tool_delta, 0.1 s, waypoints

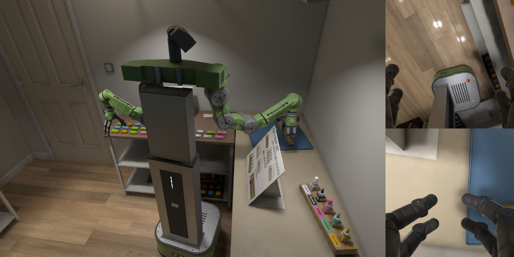R 572 898 1275, 1 100 -2, 1 2 100, 31, tips 18 -23 147, 18 24 147, -18 23 146, -18 -23 147. L -599 875 1417, 0 100 0, 61 0 79, 126, tips 18 74 147, 18 -74 147, -18 -74 147, -18 74 147. Base. Camera 1061, -3 54 84, 100 5 0

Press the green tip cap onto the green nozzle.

R516585510498501497499t500500500i500500500m500500500r500500500 L500500500500500500500 B501500500
